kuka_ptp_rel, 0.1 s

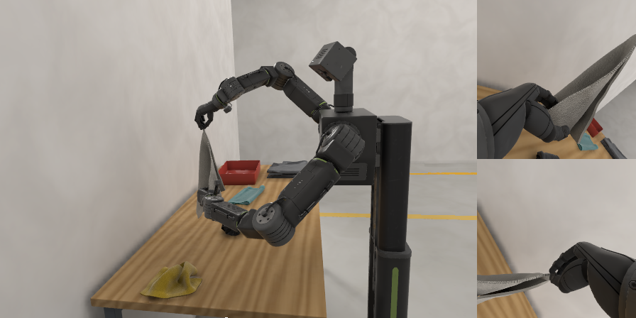R joints 137 19 -119 96 79 -71 59, 583 -84 501, 24 -39 -89, 97 18 18, 0, tips 13 38 102, 18 48 105, 3 46 104, -11 44 103, -23 45 92. L joints 43 33 -60 88 135 -20 3, 549 -23 254, -21 -97 -9, -98 21 1, 31, tips 13 -17 104, 18 -60 105, 4 -60 105, -11 -60 102, -23 -62 92. Torso joints 814. Base. Camera 168 1248 676, 20 -95 -22, -98 -19 -6

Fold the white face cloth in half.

L: GRIP(23.4)
L: SET_thumb({thumb_x 0.0, thumb_y -1.1, thumb_z 0.0})
L: SET_index({index_x 0.0, index_y 1.3, index_z 0.0})
L: SET_middle({middle_x 0.0, middle_y 2.1, middle_z 0.0})
L: SET_ring({ring_x 0.0, ring_y 1.6, ring_z 0.0})
L: SET_little({little_x 0.0, little_y 1.7, little_z 0.0})
